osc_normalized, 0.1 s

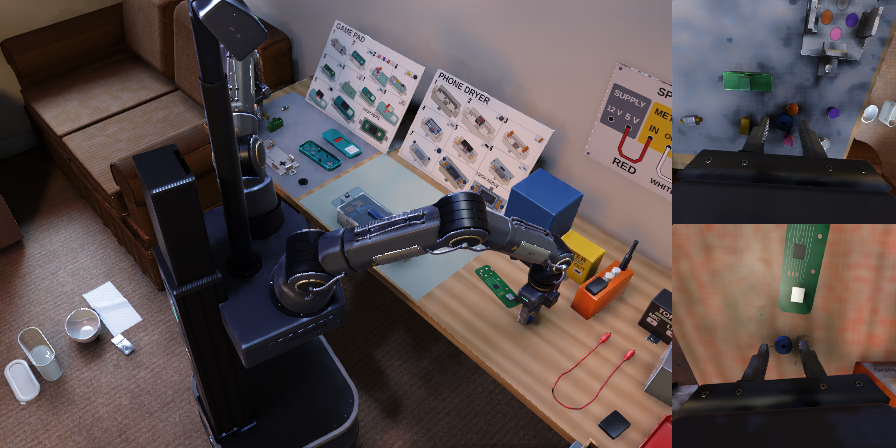R 541 -426 811, 0 0 -100, 98 20 0, 43. L 272 656 811, 0 0 -100, -98 -21 0, 43. Base. Camera -296 -962 2010, 34 62 -71, 88 -48 0

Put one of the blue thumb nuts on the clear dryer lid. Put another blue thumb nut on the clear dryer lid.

[0.000, 0.002, -0.027, -0.001, 0.003, -0.007, 0.94, 0.000, 0.003, -0.025, -0.003, 0.003, 0.002, 0.94, 0.000, 0.000, 0.000]
